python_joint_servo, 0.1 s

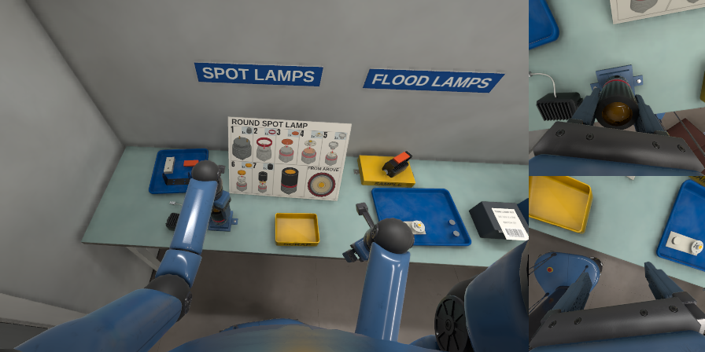R joints 24 -22 133 0 -98 136, 319 -322 150, 22 -10 -97, 33 -93 17, 94. L joints -15 18 78 0 -97 163, 529 96 78, -1 0 -100, -53 -85 0, 58. Torso joints 772. Base. Camera 101 -9 887, 56 -7 -82, -13 -99 0
right.servo_j([0.421, -0.378, 2.324, 0.000, -1.708, 2.366])
right.gripper.move(0.094)
left.servo_j([-0.262, 0.314, 1.369, -0.001, -1.693, 2.849])
left.gripper.move(0.058)
torso.move(0.772)
base.move(0.000, 0.000, 0.000)

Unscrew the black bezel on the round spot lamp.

left.servo_j([-0.263, 0.308, 1.378, 0.000, -1.684, 2.889])
left.gripper.move(0.073)
